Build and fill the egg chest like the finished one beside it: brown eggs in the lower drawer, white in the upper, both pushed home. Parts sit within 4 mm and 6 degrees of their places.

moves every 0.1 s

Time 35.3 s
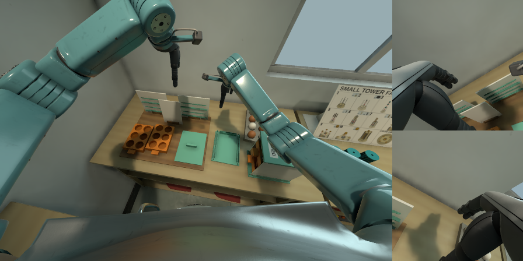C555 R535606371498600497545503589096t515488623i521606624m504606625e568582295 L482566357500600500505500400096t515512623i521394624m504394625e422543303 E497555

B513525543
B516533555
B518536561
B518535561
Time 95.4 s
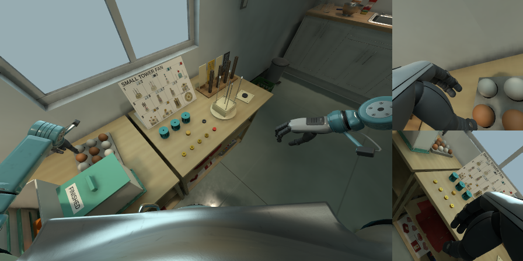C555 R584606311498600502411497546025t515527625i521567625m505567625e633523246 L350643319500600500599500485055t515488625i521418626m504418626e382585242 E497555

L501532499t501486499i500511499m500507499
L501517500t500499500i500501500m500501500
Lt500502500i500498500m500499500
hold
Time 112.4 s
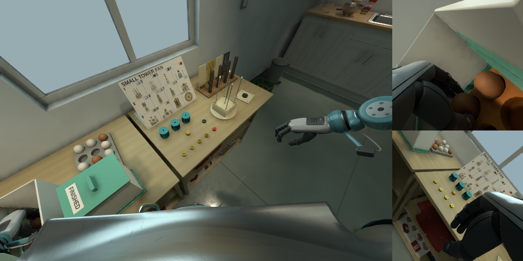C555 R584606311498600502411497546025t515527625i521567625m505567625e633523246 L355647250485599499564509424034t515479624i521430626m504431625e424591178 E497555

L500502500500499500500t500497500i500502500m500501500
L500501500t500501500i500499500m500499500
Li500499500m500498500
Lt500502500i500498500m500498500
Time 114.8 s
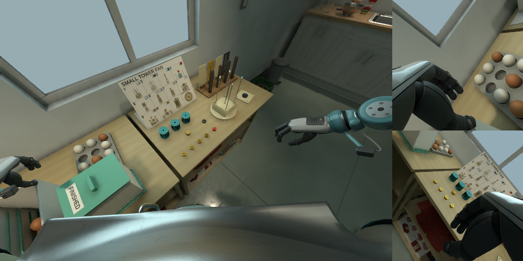C555 R584606311498600502411497546025t515527625i521567625m505567625e633523246 L360615286488599509541514410044t515483625i522423626m504424625e397586190 E497555

L503510551502509499500
L503515551502509499500
L503518551503510499500
L503520551503510498500
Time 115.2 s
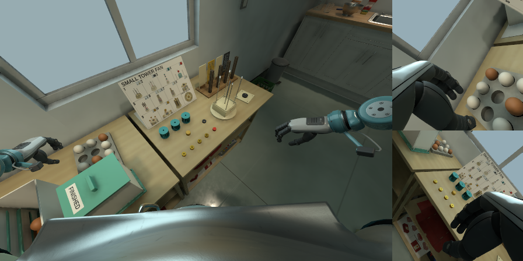C555 R584606311498600502411497546025t515527625i521567625m505567625e633523246 L362621308491599513528515405044t515483625i522423626m504424625e387588207 E497555

L503521550503509498500t500502499i500499499m500498500
L504522549503508499500t500504499i500496499m500495500
L504523549503508499500t500504500
L504525549503509499500
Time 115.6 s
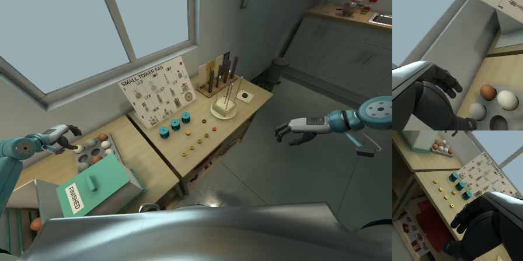C555 R584606311498600502411497546025t515527625i521567625m505567625e633523246 L363630327495598517518517403051t515486624i522420625m504420625e384588225 E497555

L505527548502509499500
L506530545502508499500
L505533540503507499500
L504532527502506499500
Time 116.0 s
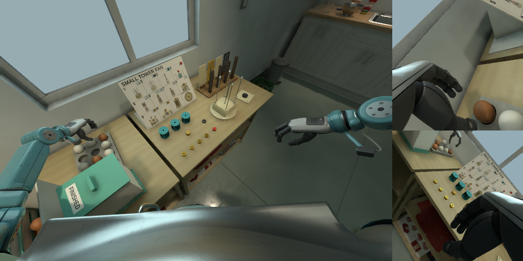C555 R584606311498600502411497546025t515527625i521567625m505567625e633523246 L365643347499598520506520402053t515487624i522420625m504419625e387590245 E497555

L504526515502504500500
L503515507501502500500
L502506502
hold
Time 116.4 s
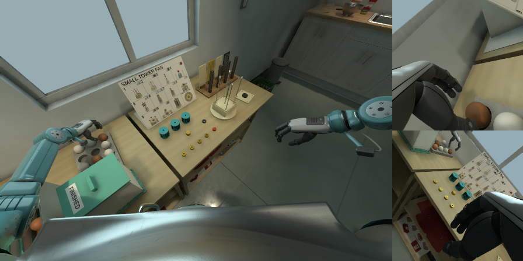C555 R584606311498600502411497546025t515527625i521567625m505567625e633523246 L366649350499598520503520402053t515487624i522420625m504419625e390590252 E497555

hold
hold
L500509500
L501518500
L501522500
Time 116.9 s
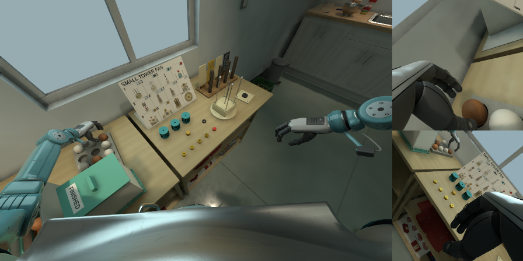C555 R584606311498600502411497546025t515527625i521567625m505567625e633523246 L366653350500598521503521402053t515487624i522420625m504419625e392591253 E497555

L500520500
L501512500
hold
L500500500
Lt500496500i500503500m501503500
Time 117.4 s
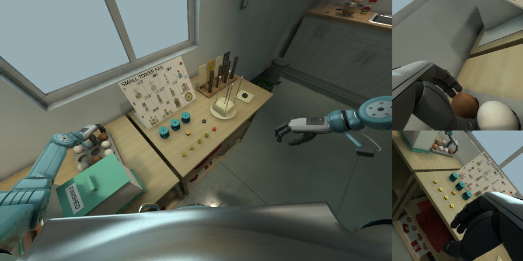C555 R584606311498600502411497546025t515527625i521567625m505567625e633523246 L366658350499598521503521402053t515487624i522420625m504419625e394592256 E497555

Lt500494500i500505500m501505500
Lt500494500m500505500
Lt500495500i500505500m500505500
Lt500496500i500504500m500505500
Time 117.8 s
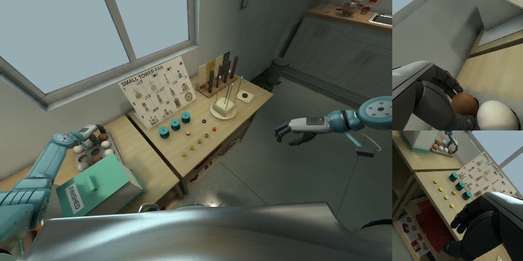C555 R584606311498600502411497546025t515527625i521567625m505567625e633523246 L366658350499598521503521402041t515481625i522425625m504425625e394592256 E497555

Lt500496500i500504500m500505500
Lt500501500i500499500m500505500
Lt500499500i499500500m499500500
Lt500494499i499502500m500500499
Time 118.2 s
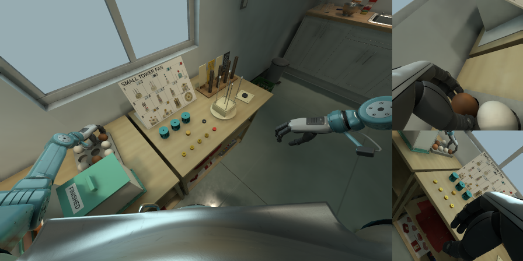C555 R584606311498600502411497546025t515527625i521567625m505567625e633523246 L366658350499598521503521402039t515481625i521426625m504429625e394592256 E497555

Lt501489498i500506499m500501499
L500499500t500492498i500504499
L500491500t500493499i500505500m500503500
L500482500
